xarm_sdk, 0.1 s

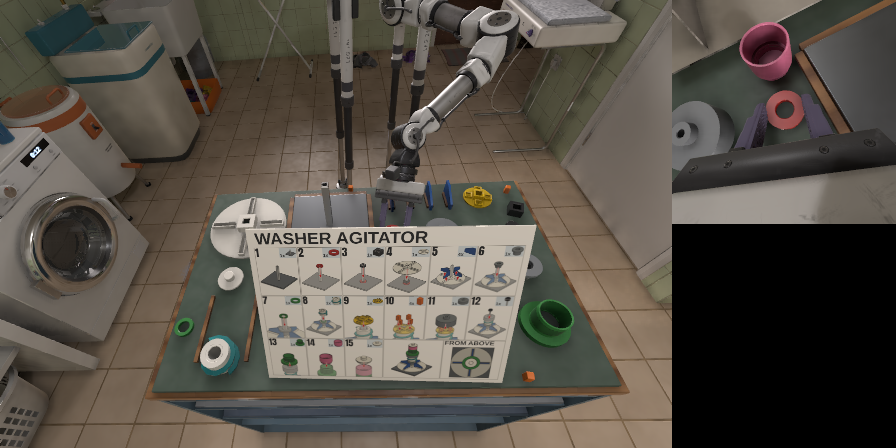R 904 -214 26, 64 -31 -70, -44 -90 0, 45. Base. Camera 1329 -403 627, -62 7 -78, 19 98 -7
arm.set_servo_cartesian([904.4, -214.0, 25.7, -179.7, -45.5, -26.3])
arm.set_gripper_position(349)
base.move(0.0, 0.0, 0.0)

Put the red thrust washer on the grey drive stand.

arm.set_servo_cartesian([904.3, -214.2, 28.7, -179.7, -45.4, -26.3])
arm.set_gripper_position(273)
